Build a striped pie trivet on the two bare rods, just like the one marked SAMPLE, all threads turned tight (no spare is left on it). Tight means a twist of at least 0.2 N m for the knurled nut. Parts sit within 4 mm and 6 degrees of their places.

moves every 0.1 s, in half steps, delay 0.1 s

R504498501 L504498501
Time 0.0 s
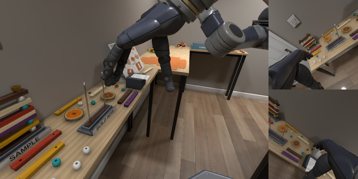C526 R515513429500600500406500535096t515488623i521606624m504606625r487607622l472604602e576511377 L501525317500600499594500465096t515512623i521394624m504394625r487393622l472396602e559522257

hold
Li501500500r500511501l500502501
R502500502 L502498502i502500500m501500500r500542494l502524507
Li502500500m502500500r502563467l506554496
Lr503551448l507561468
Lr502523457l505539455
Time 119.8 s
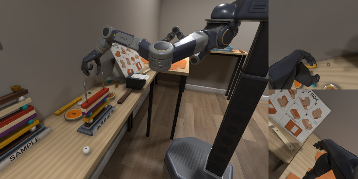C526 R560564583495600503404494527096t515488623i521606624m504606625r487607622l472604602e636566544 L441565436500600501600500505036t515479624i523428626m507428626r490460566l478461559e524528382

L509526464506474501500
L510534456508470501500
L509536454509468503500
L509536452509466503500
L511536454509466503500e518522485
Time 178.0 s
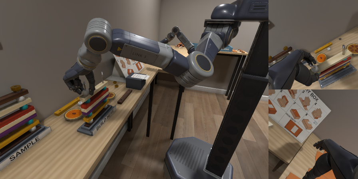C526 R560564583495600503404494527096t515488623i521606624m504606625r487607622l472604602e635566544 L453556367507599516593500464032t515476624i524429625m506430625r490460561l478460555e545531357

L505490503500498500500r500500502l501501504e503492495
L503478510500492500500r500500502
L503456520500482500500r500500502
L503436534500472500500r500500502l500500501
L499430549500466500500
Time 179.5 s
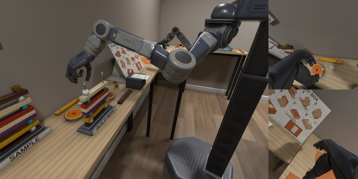C526 R560564583495600503404494527096t515488623i521606624m504606625r487607622l472604602e636566544 L437561398494599516593499538034t515478624i524429625m506429626r490460566l479461559e534533369

L471578533500464502500e470518553
L476576530500464502500
L482570527498468500500
L487558520498474500500
L494538513500482502500
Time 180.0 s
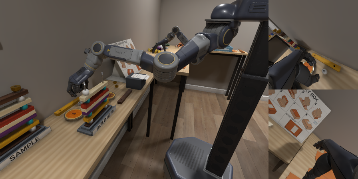C526 R560564583495600503404494527096t515488623i521606624m504606625r487607622l472604602e636566544 L429581406489599513576500565034t515478624i524429625m506429626r490460566l479461559e527537384

L499518506500490502500
L500504502
L502498500
hold
hold
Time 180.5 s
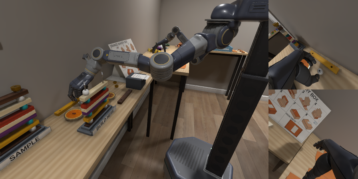C526 R560564583495600503404494527096t515488623i521606624m504606625r487607622l472604602e636566544 L428585408488598512572500569034t515478624i524429625m506429626r490460566l479461559e526538386

L504502499502498502500
L506506499507496505500
L506512497509494507500
L506514497509494509500
L506514499508494511500
L504514501508494511500
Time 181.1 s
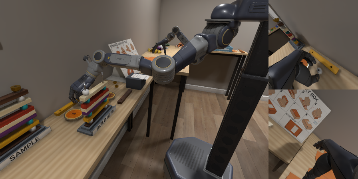C526 R560564583495600503404494527096t515488623i521606624m504606625r487607622l472604602e636566544 L429588407481597518569500572034t515478624i524429625m506429626r490460566l479461559e530542383

L502512502509494509500
L502512500507494507500e506506497
L498516502
L497522507
L497520507500500502500
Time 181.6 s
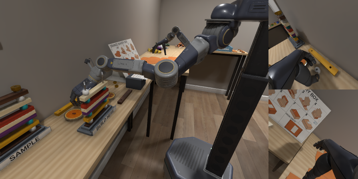C526 R560564583495600503404494527096t515488623i521606624m504606625r487607622l472604602e636566544 L428593408475594522566500575034t515478624i524429625m506429626r490460566l479461559e531545384

L499512504
L502504500500500500500
hold
hold
hold
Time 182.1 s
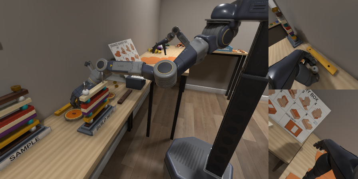C526 R560564583495600503404494527096t515488623i521606624m504606625r487607622l472604602e636566544 L427595409474594522566500575033t515478624i524429625m506429625r490460566l479461559e531546384

Lt500492500i500508500m500509500
Lt501497500i500501500m500502500
Lt501490498i500505499m500505498r500499498l500500499
Lt502482495i499509498m500508497r500500497l500500497
Lt502478493i499512497m500511496r500500497l501500497
Lr500500497
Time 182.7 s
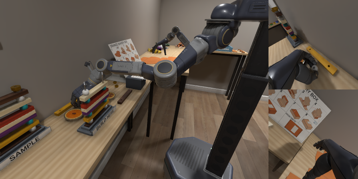C526 R560564583495600503404494527096t515488623i521606624m504606625r487607622l472604602e636566544 L427596409474594522566500575016t516467623i524436625m506436624r490460563l479461557e531546384

L502488502i498510497m500509497r500500497l501499497
L502472502i498510497m499510496r500500497
L502456502500508500500r500500497l500500498
L500448502500520500500t501483494r500499497l500500498
L501438506500530500500
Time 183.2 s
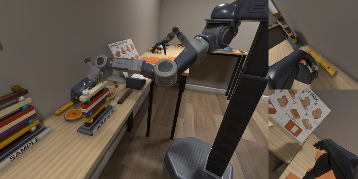C526 R560564583495600503404494527096t515488623i521606624m504606625r487607622l472604602e636566544 L427588409476594524571500571015t516467623i523436625m505437624r490460559l479460554e531544382

L502434512500536500500e500472474
L503432510500536500500m500509497r499499498l500499499
L509432505502536502500
L516432498502538502500
L520436487500538500500r500499499l500499499
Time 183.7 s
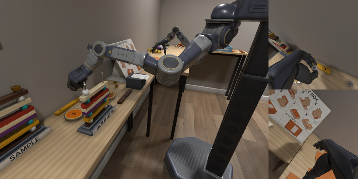C526 R560564583495600503404494527096t515488623i521606624m504606625r487607622l472604602e636566544 L429570411485594531590500543015t516467623i523436625m505437625r490458557l478459552e532538374

L525438480500536500500
L531442477500536500500
L532444473500538500500e514476470
L534446471500538500500
L536450470500538500500
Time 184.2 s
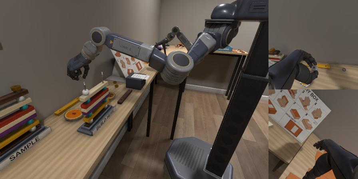C526 R560564583495600503404494527096t515488623i521606624m504606625r487607622l472604602e636566544 L437555405497594534600500509015t516467623i523436625m505437625r490458556l478458551e536532366

L540452472500538500500
L542454471500536500500
L546458471500536500500
L548460472500538500500
L551464474500538500500
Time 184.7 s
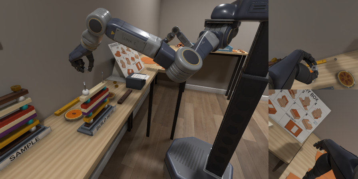C526 R560564583495600503404494527096t515488623i521606624m504606625r487607622l472604602e636566544 L449543397508594533597500475015t516467623i523436625m505437625r490458556l478458551e539528361

L553470476500536500500
L551476478500532500500e510486486
L544482483500526500500e508488489
L531490489500518498500e503492495
L517494495500510498500t500483494m500509496r500499500
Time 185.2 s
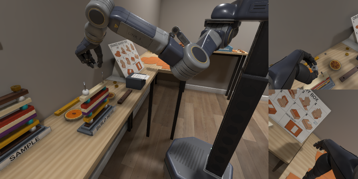C526 R560564583495600503404494527096t515488623i521606624m504606625r487607622l472604602e636566544 L460538391517594529587500450015t516467623i523436625m505437625r490458556l478458551e542526358

hold
hold
hold
L512502510497500505500
L519506519493500509500
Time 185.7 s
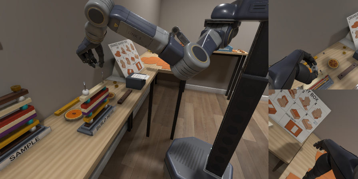C526 R560564583495600503404494527096t515488623i521606624m504606625r487607622l472604602e636566544 L461538392517595528586500448015t515467623i523436625m505437625r490457556l478458551e542526358

L519508517493500509500
L514510512493500507500
L509514507497500505500
L505516503
L502514500
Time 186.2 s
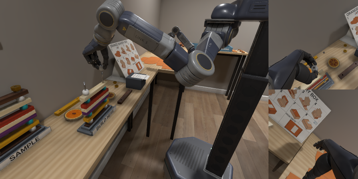C526 R560564583495600503404494527096t515488623i521606624m504606625r487607622l472604602e636566544 L464542395511596524586503448015t515467623i523436625m505437625r490457556l478458551e546531357

L504512499
L504508501
hold
hold
hold
L502514500
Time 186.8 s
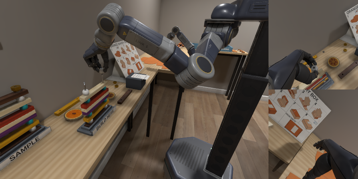C526 R560564583495600503404494527096t515488623i521606624m504606625r487607622l472604602e636566544 L464544395511596524586503448015t515467623i523436625m505437625r490457556l478458551e546533357

L502534500
L504544499e512522500
L504544499
L504534499
L504520501
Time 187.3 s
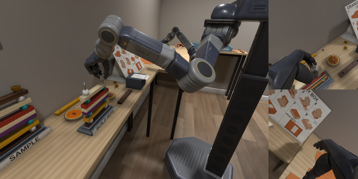C526 R560564583495600503404494527096t515488623i521606624m504606625r487607622l472604602e636566544 L464554394512596524586503448015t515467623i523436625m505437625r490457556l478458551e549538357

L502508502
hold
hold
L504498499
Lt501487496i499507498m500508497
Lt500496499i500502499m500503499
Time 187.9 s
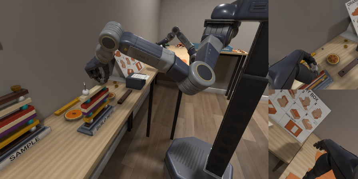C526 R560564583495600503404494527096t515488623i521606624m504606625r487607622l472604602e636566544 L464556394511596524586503448015t515467623i523436625m505437625r490457556l478458551e549539358

Lt500501500i500499500m500499500
Lt500502500i500498500m500498500
Lt500503500i500497500m500497500
Lt500504500i500496500m500496500
Lt500507500i500494500m500494500r500502503l501502502
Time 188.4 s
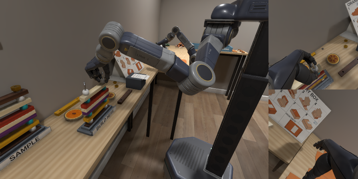C526 R560564583495600503404494527096t515488623i521606624m504606625r487607622l472604602e636566544 L464556394511596524586503448023t515471623i524433625m505433625r490457556l478458551e549539358

Lt500507500m501495500r500503504l501502505
Lt500505501r500501505l500501504
Lt500503501r500501503l500501503
L502494502498500500500r500500502l500500502
L505480505494498503500r500500502
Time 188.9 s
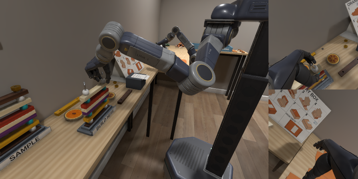C526 R560564583495600503404494527096t515488623i521606624m504606625r487607622l472604602e636566544 L464556394511597524586502448035t515478624i524428625m506428625r490460562l478461556e549539358

L508466515491496505500r500500502l500500502
L515458530487494506500m500499500r500500502l501501502
L522462549485492508500r500500502l500500502
L532488566481490509500r500500502e503496495
L538522579477488510500r500500502l500500501e506508499
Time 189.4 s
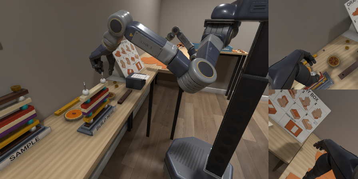C526 R560564583495600503404494527096t515488623i521606624m504606625r487607622l472604602e636566544 L468549404504599511589502454036t515479624i524428625m506427625r490459565l478461559e549537356

L543546581475488510500e503520508
L544560576477488510500e498524514
L545568572477488508500
L547572568479490507500
L544574562486494504500
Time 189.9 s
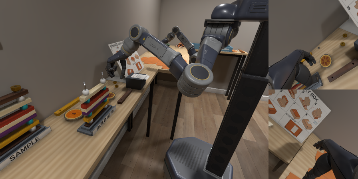C526 R560564583495600503404494527096t515488623i521606624m504606625r487607622l472604602e636566544 L479565424496599489593500464036t515479624i524428625m506427625r490460566l478461560e549543360

L541576557
L536572549e508538523
L531566542e509532519
L523548531
L517530518
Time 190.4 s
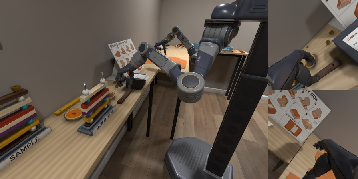C526 R560564583495600503404494527096t515488623i521606624m504606625r487607622l472604602e636566544 L487584436495599487593500464036t515479624i524428625m506427625r490460566l478461560e551553366

L509512507
L504502501
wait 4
L500498498
hold
L502500498
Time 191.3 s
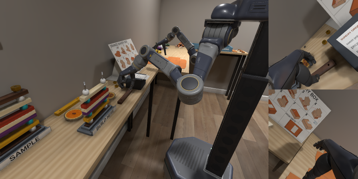C526 R560564583495600503404494527096t515488623i521606624m504606625r487607622l472604602e636566544 L488585437495599487593500464036t515479624i524428625m506427625r490460566l478461560e551554367

hold
hold
L502498500
L502506498
L501520496
L501534494
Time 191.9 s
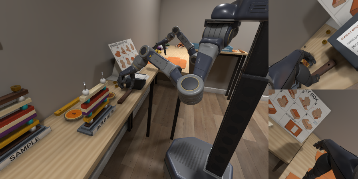C526 R560564583495600503404494527096t515488623i521606624m504606625r487607622l472604602e636566544 L488587437495599487593500464036t515479624i524428625m506427625r490460566l478461560e553555367

L501540494
L501536496
L501524496e508504499
L501514496
hold
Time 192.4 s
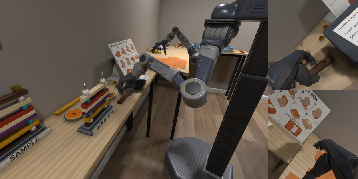C526 R560564583495600503404494527096t515488623i521606624m504606625r487607622l472604602e636566544 L488595436495599487593500464036t515479624i524428625m506427625r490460566l478461560e556558367

hold
hold
Lt500491500i500507500m500508500
Lt500488500i500510500m500511500
Lt500488500i500511500m500511500
Lt501497499i500501500m500501500
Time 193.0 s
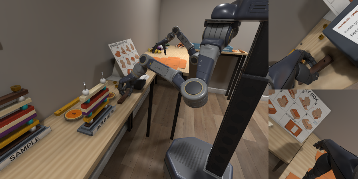C526 R560564583495600503404494527096t515488623i521606624m504606625r487607622l472604602e636566544 L488596436495599487593500464021t515471625i524436625m506435626r490460566l478461560e556558367

Lt502484494i499505498m499505497r500500498l501499498
Lt504471488i498511496m499511494r500500497
Lt504467485i498516494m499516492l501500497
Lr500500497l500500497
L501490496t503468485i497519493m499518492r500500497
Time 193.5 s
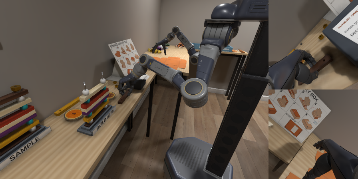C526 R560564583495600503404494527096t515488623i521606624m504606625r487607622l472604602e636566544 L488596436495599487593500464018t515468623i524435625m506435625r490460563l479461556e556558367

L500476490t503468486r500500497l500500498
L497456478r500500497l501499498
L495434464
L493420453r500499497l500499498e493460469
L492416449e493454467
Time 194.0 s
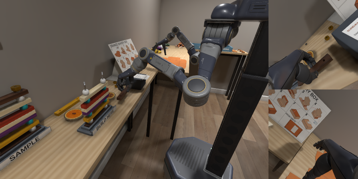C526 R560564583495600503404494527096t515488623i521606624m504606625r487607622l472604602e636566544 L486583428495599487593500464018t515468624i523435625m505436625r491459559l479459553e555552362

L490414447e494454471
L488416447r499499499l500499498e494454473
L486416446e494454475
L483418444e495454479
L479420444m501516493r500499499e493454481
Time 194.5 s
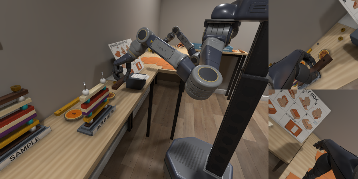C526 R560564583495600503404494527096t515488623i521606624m504606625r487607622l472604602e636566544 L482560414495599487593500464018t515468624i523435625m505436625r490458557l478458551e555539354

L475422443e493454483
L469426442e490456487
L463432441e487454492
L454440438e485460496
L446448437e482464501
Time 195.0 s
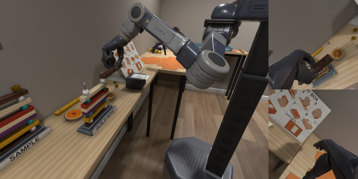C526 R560564583495600503404494527096t515488623i521606624m504606625r487607622l472604602e636566544 L472541398496599487593499464018t515468624i523435625m507436625r490457556l478458551e552527351

L442460440e479468505
L445470446e475472510
L457478456e481478509
L471486472
L485492484
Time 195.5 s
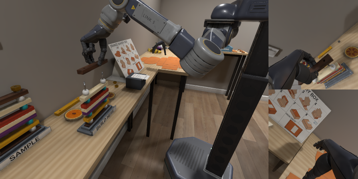C526 R560564583495600503404494527096t515488623i521606624m504606625r487607622l472604602e636566544 L459534385496599487593499464018t515468624i523435625m507436625r490457556l478458551e547520353

Lt502468486i498518494
hold
hold
L504498499500500502500
hold
